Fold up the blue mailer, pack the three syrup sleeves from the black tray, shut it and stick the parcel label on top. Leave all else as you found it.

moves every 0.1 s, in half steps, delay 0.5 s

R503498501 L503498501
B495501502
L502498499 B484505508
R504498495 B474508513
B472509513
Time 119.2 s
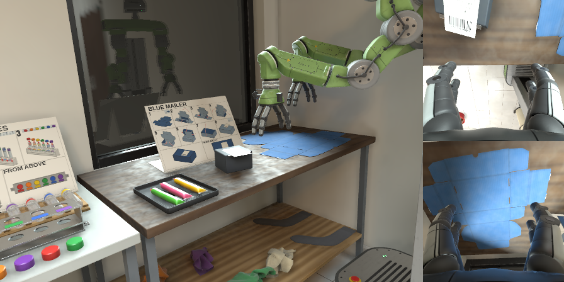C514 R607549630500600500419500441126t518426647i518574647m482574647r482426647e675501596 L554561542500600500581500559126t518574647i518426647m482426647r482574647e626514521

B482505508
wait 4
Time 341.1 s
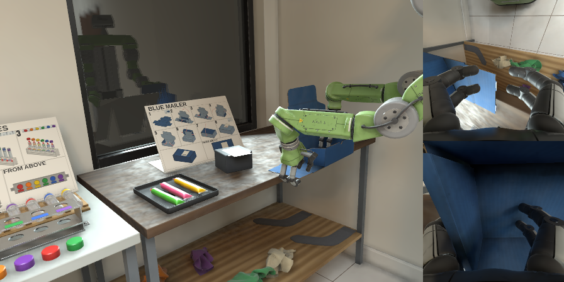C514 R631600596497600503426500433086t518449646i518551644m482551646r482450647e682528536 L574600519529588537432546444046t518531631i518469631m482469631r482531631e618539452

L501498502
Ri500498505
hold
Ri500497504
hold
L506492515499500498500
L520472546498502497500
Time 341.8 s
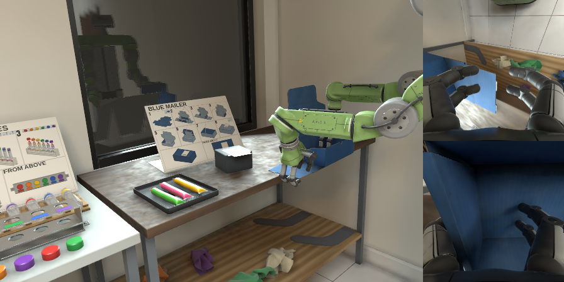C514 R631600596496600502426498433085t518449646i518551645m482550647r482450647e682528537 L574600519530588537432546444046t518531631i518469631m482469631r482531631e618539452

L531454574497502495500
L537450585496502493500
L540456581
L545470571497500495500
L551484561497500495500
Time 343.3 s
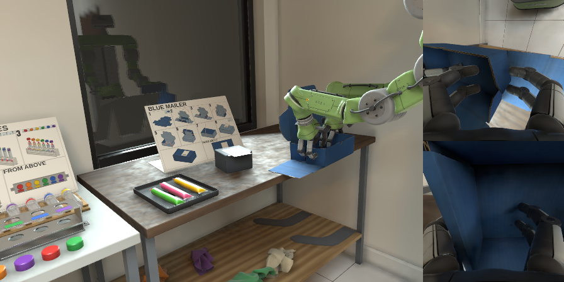C514 R631600596496600501426498433085t518449646i518550646m482549647r482450647e682527537 L599588553537587532435549442046t518531631i518469631m482469631r482531631e616533467

L532500516
L531502510
L530502504499500498500
Ri500497503 L525502499
L520500498
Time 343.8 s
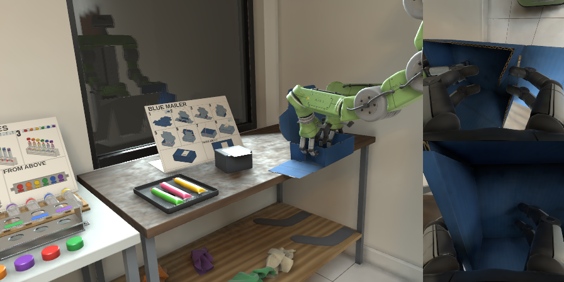C514 R631600596496600501426498433085t518449646i518550646m482549647r482450647e682527537 L604588561537587533435549442047t518532631i518469631m482469631r482531631e616532472

L511500498
Ri500496503 Lt501499499
L495498503
L480494505
L471482505
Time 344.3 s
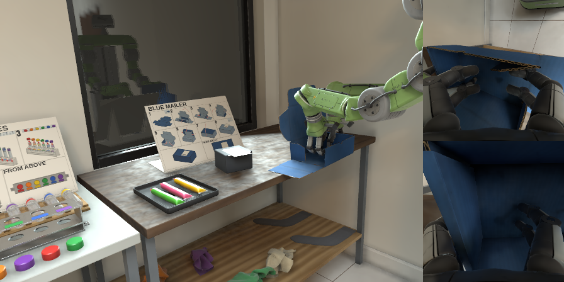C514 R631600596496600501426498433085t518449646i518550646m482549647r482450647e682527537 L611588562537587532435549442047t518532631i518469631m482469631r482531631e618533472

L469468502
L473458497
L478452494
L474460478500500504500t499500501
L460480442502500511500
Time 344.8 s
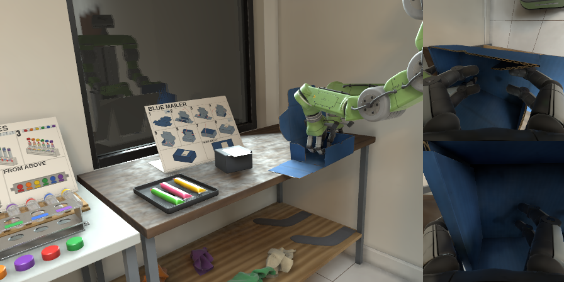C514 R631600596496600501426498433085t518449646i518550646m482549647r482450647e682527537 L610587562538587532435550442046t519531630i518469631m482469631r482531631e618532472

L447498415502500515500
L439508406498500517500
L435510406494500517500
L430514411490500515500
L432522417491500512500
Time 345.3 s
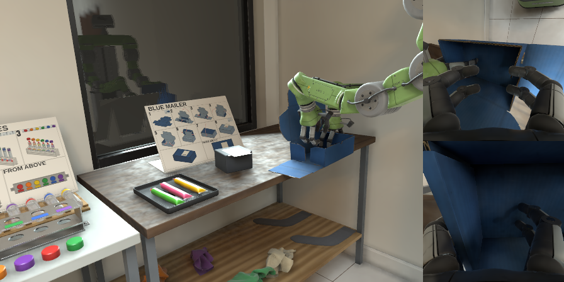C514 R631600596496600501426498433085t518449646i518551646m482549647r482450647e682527537 L602576559535588533434548443046t519531630i518469631m482469631r482531631e616529472

L432534421493500508500
L438554432497500502500
L451578450505500493500
Ri500495504 L466586469511502487500
L484574488511502487500
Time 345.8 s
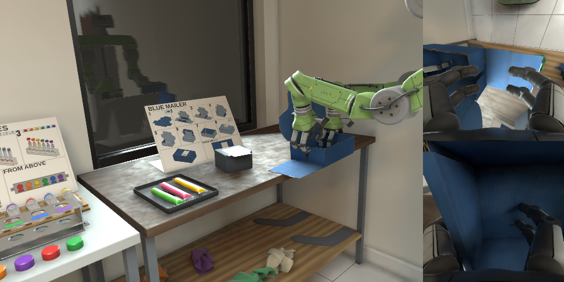C514 R631600596496600501426498433085t518449646i518550646m482549647r482450647e682527537 L586578535523592531428537441046t518531631i518469631m482469631r482531631e619532458

L497554499507500492500
R511538491i500496503 L501532502
L501514502502500499500
hold
hold
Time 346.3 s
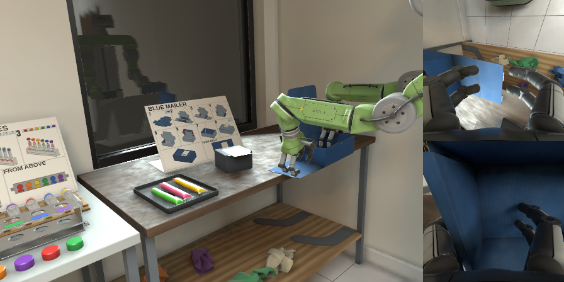C514 R631600596496600501426498433085t518449646i518550646m482549647r482450647e682527537 L573594521528590534429543444046t518531631i518469631m482469631r482531631e618536453

L503524505
L510542510
L523534519
L531514530
L537502536
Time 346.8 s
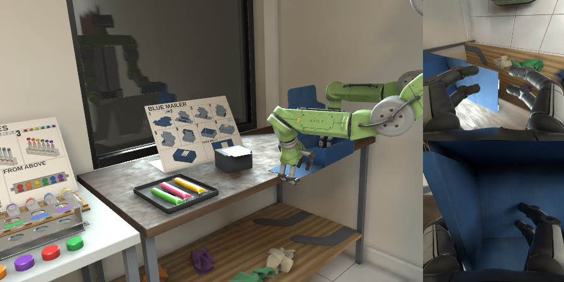C514 R631600596496600501426498433085t518449646i518550647m482549647r482450647e682527537 L573600521531588536431547445046t518531631i518469631m482469631r482531631e616538454

L538494534
L526466525
L513434515
L510418513e504486500
Ri500496502 L514418517e504488502
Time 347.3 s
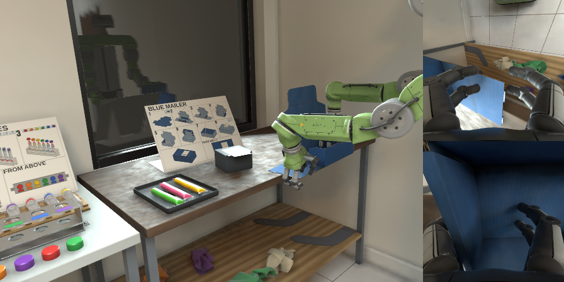C514 R631600596496600501426498433085t518449646i518550647m482549647r482450647e682527537 L578606525530588536431546445046t518531631i518469631m482469631r482531631e617539454

L523422524
L530424531
Rm500501499 L537432536
L540438542r500498499
L543444542
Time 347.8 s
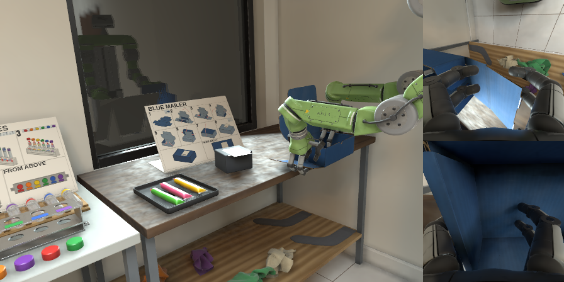C514 R631600596496600501426498433085t518449646i518550647m482549647r482450647e682527537 L584593530530588536431546445046t518531631i518469631m482469631r482532631e620537454

L546450545
L550464547
Ri500495504 L554480550
L557496551r500498500
L555510551r500498500
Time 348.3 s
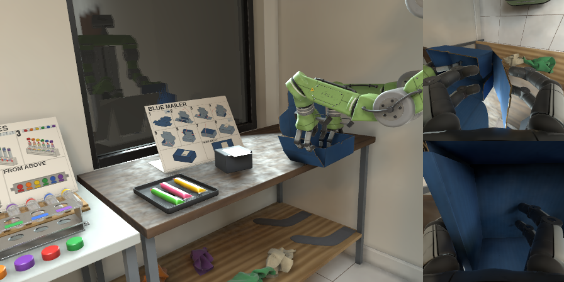C514 R631600596496600501426498433085t518449646i518550646m482550646r482450647e682527537 L593574539530588536431546445046t518531631i518469631m482469631r482532631e621533456

L553526548
L549536546500500500500
L544548541499500503500
L538552534496498505500
L524536521r500499501
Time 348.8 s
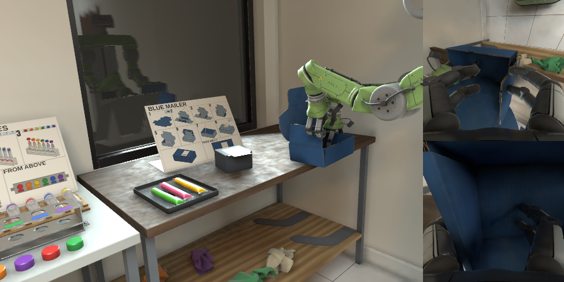C514 R631600596496600501426498433085t518449646i518550646m482550646r482450647e682527537 L607568551530588536431546445046t518531631i518469631m482469631r482531630e621530461

hold
Lr500500501
hold
Ri500494504 Lr500501501
Lt500501500i500499500m500499500r500502501
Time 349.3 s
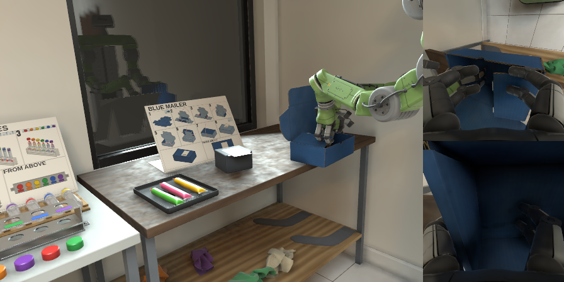C514 R631600596496600501426498433085t518449646i518550646m482550646r482450647e682527537 L618578561528590534430543443046t518531631i518469631m482469631r482530630e623532467

L488480500498500501500t500505505i500493507m500493507r500509509
L469444495493500504500t500509512i500488515m500488515r500518518
Ri500494503 L450420489489500509500t500517514i500484514m500484514r500524517
L438416485485500513500t500519510i500484509m500484509r500525510
L430430478483498514500t500518504i500485503m500484503r500519502
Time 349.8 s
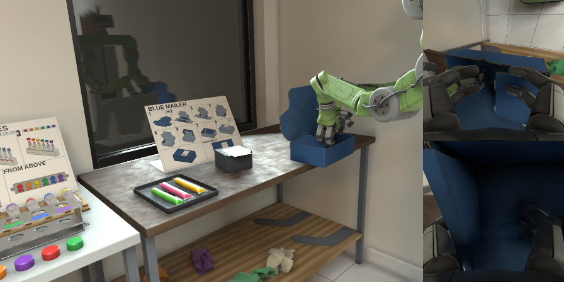C514 R631600596496600501426498433085t518449646i518550646m482550646r482450647e682527537 L618578561528590534430543443046t518531631i518469631m482469631r482530630e624532467

L419448471484498516500t500513501i500489501m500489501r500506499
L411470461486498515500t500507500r500499498
L406484457487500514500t500501500
Ri500494502 L407500454492500509500r500498499
L407514454
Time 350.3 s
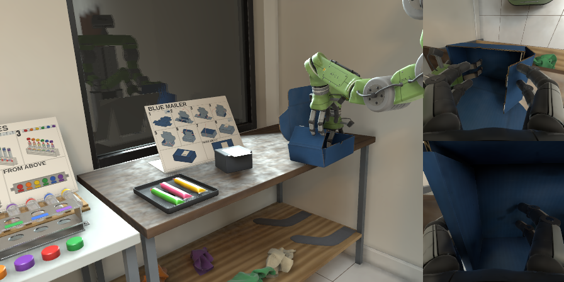C514 R631600596496600501426498433085t518450646i518550647m482550646r482450647e682527537 L608562558521594527427533440086t518551646i518449646m482449646r482558649e621526471

L409524453500500500500
Re502514483 L410530452501500497500e467518487
Ri500494503 L414540455504500495500
L422554460507500492500
L445564472508500491500
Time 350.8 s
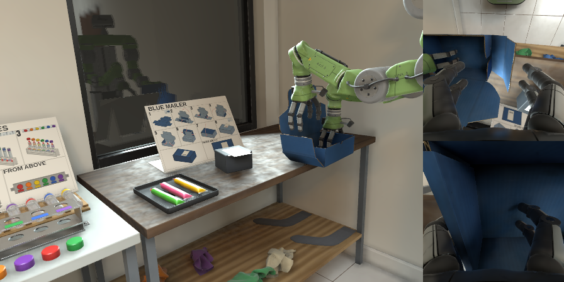C514 R631600596496600501426498433085t518450646i518550646m482550646r482450647e682527537 L585557546511598518425520437102t518559646i518441647m482441647r482559647e615519472

L473568485508500491500
L492554498506500494500
Ri500494504 L498532501503500498500
L501512502
hold
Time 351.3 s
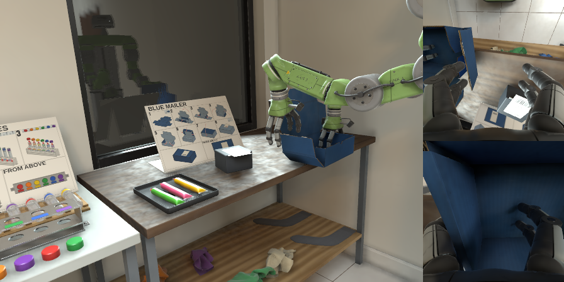C514 R631600596496600501426498433085t518450646i518550646m482550646r482450647e682527537 L563568534516596522426527438102t518559646i518441647m482441647r482559647e607524469

hold
hold
L529498514511500503500t500497500i500503500m500503500r500498500
L560492523521498509500t500495500i500504500m500505500r500496500
L575488531525500511500i500504500m500505500
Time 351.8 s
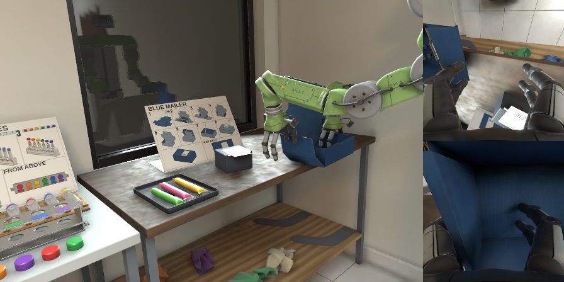C514 R631600596496600501426498433085t518450646i518550646m482550646r482450647e682527537 L561577533520595526427532439102t518559646i518441647m482441647r482559647e605528467

L569484536523500512500t500497500i500504500m500505500r500496500
L562486543516502507500t500498500i500504500m500505500r500496500
L557492548507502500500i500504500m500505500r500496500
L555498551504502495500t500498500i500504500m500505500r500496500
L553506552t500497500i500504500m500505500r500496500
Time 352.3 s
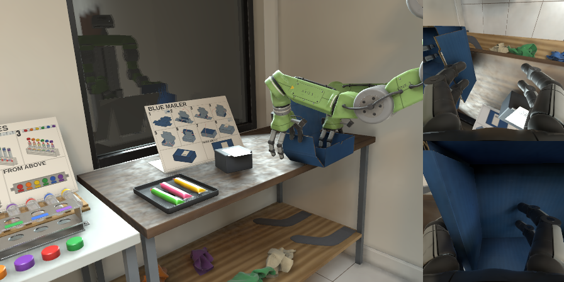C514 R631600596496600501426498433084t518450646i518550646m482550646r482450647e682527537 L568576536516592535426534442096t518556646i518444647m482444647r482556647e610531463

L551518549t500496500i500505500m500505500r500496500
Ri500494503 L549528546498500501500t500496500i500505500m500505499r500495500
L544536537496498505500t500496500i500505499m500505497r500495500
L537540532495496507500t500496500i500505497m500506494r500495499
L529546527492496509500i500505493m500505493r500495497
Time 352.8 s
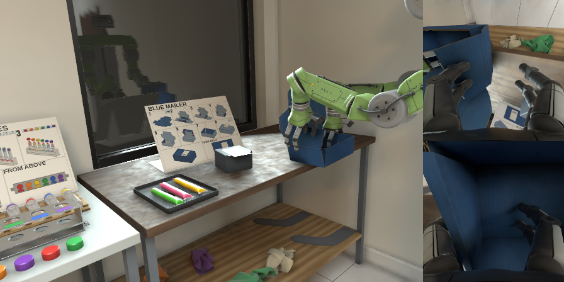C514 R631600596496600501426498433085t518450646i518550647m482550646r482450647e682527537 L584573548514589544424538446086t518553646i518450647m482451646r482551647e619534459

L523548524489496513500t500497500i500504493m500504493r500495495
L517546518487496514500t500496497i500503493m500504493r500495493
L511544512486494515500t500495495i500504493m500505493r500496493
L506540506487494514500t500494494i500499501m500505494r500496494
L503540501489496513500t500495493m500505496r500496493
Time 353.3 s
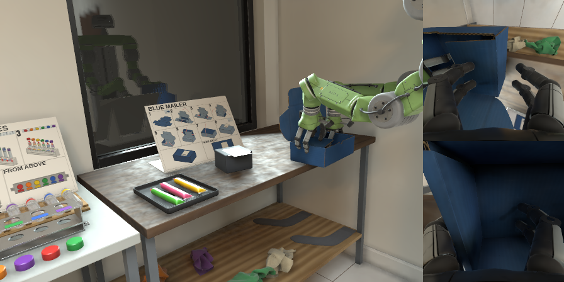C514 R631600596496600501426498433085t518450646i518550647m482550646r482450647e682527537 L595581558510591541424534444071t518546646i518459644m482460642r482544646e621535463

L498534501491496512500t500495493m500504498r500496493
L497528499491496512500t500496494m500504499r500496495
L495524499491496512500t500496494m500505499r500495497
L495524499490496510500t500497495m500505500r500495499
L496522498492496509500t500497497m500499500r500495500
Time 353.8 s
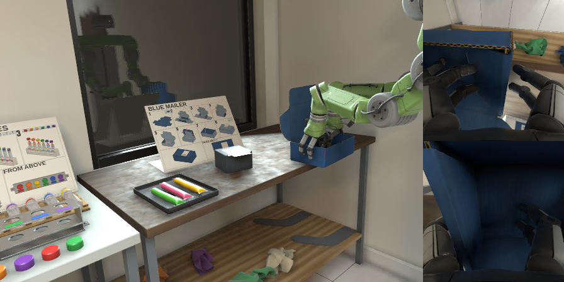C514 R631600596496600501426498433085t518450646i518550646m482550646r482450647e682527537 L599592560497595531424518438061t518539641i518462636m482468632r482536637e623536468

L496516498493498508500t500497499m500499500r500495500
L496510498494498506500t500497500r500495500
L497506499r500495500
L497506499497500502500t500498500m500500501r500495500
Ri500493502 Lt500496500r500500499
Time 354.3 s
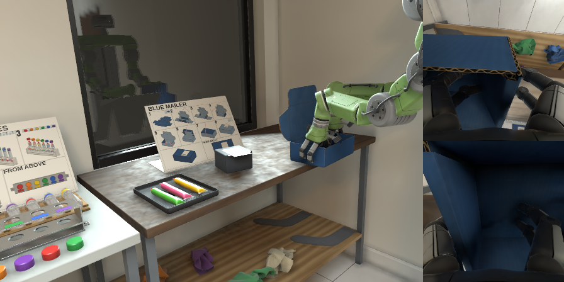C514 R631600596496600501426498433085t518450646i518550646m482550646r482450647e682527537 L597599560487597522425505434055t518533631i518461639m482473630r482529631e624537471

L496506500t500493500r500501500
L495506499m500501500
Ri500493503 L494506497
L493506495t500500499i500510499m500507498r500494498
Rm500499501 L493506495t500493495i500527493m500520491r500482491
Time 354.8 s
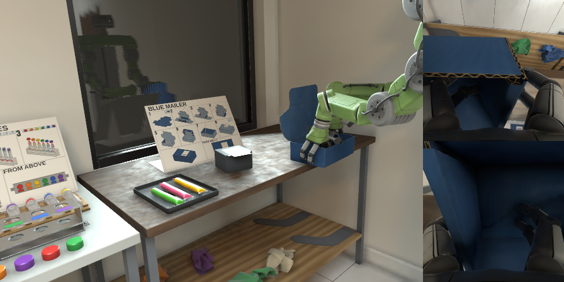C514 R631600596496600501426498433085t518450646i518550646m482550646r482450647e682527537 L597600559483597519425500434053t518529631i518460639m482470631r482524631e625536472

L490506494t500491495i500528492m500521491r500481491
L491504496t500493497i500518494m500514494r500488495
L494500497i500510495m500510496r500489495
Ri500492504 Li500509495m500510496
L496500498t500498499i500509495m500510496r500490495
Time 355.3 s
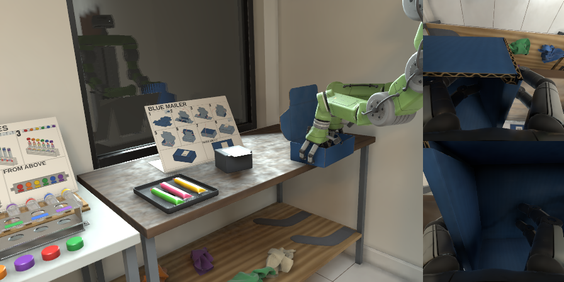C514 R631600596496600501426498433085t518450646i518551646m482551646r482450647e682527537 L596600558483597519425500434044t518523630i518463638m482470631r482522630e624536472

Rm500499500 Lt500498499m500510496r500490495
L496498498t500498499i500508497m500511495
Lt500498499i500508497r500489494
Lt500498499m500511494
Lt500498499i500507497m500511494r500489493
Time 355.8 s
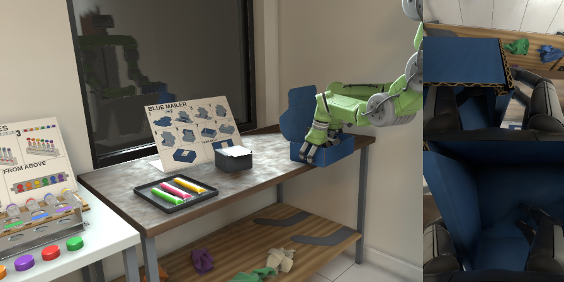C514 R631600596496600501426498433085t518450646i518551646m482550647r482450647e682527537 L595601558483597519425500433020t518515627i518479633m482481627r482514627e624537472

Lt500498499i500507497m500511494r500489493
Li500507498m500511494r500488493
Ri500492504 Lt500488497i500513488m500520490r500479489
Lt500487496i500515485m500520490r500479489
Ri500492504 Lt500488497i500513488m500519491r500478489
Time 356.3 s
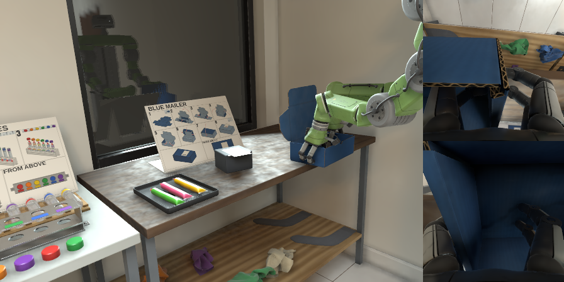C514 R631600596496600501426498433085t518450646i518551646m482549647r482450647e682527537 L595601557483597518425499433014t518513625i518483632m482484626r482512626e624537471

Lt500489495m500521488r500478486
Lt500488493i500514490m500522485r500478484
L503502505i500515489m500523484r500477482
Ri500493503 Lt501488491i500516489m500524483r500477481
hold
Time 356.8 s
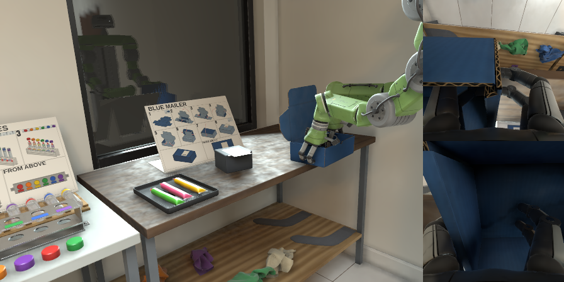C514 R631600596496600501426498433084t518449646i518550647m482549647r482450647e682527537 L594601557483597518425499433005t518509626i518487628m482487627r482509628e624537471

Lt500487491m500525482r500475480
hold
Ri500494503
Lt500489492i500514492m500522485r500478483
Lt500495497i500506497m500510495r500490494
Lt501500500i500500501m500501500r500499500
Lt500501500i500499500m500499500r500501500
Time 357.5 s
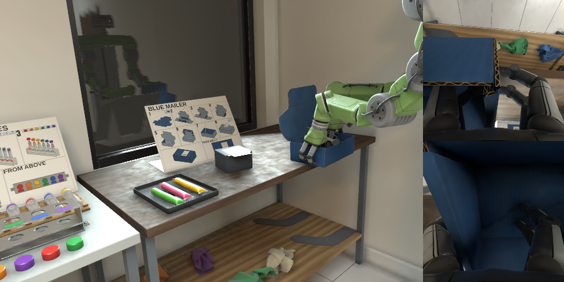C514 R631600596496600501426498433084t518449646i518549647m482549647r482450647e682527537 L594601557482597519425499434005t519508627i518487628m482487628r482508628e624537471

Ri500494502 Lt500502500i500498500m500498500r500502500
Lt500502500i500497499m500497500r500502500
Ri500494502 Lt500505501i500495500m500495500r500504500
Lt500510502i500493501m500493501r500511501
Lt500512503i500495502m500495502r500512501
Rm500501500 Lt500507502i500498502r500508501
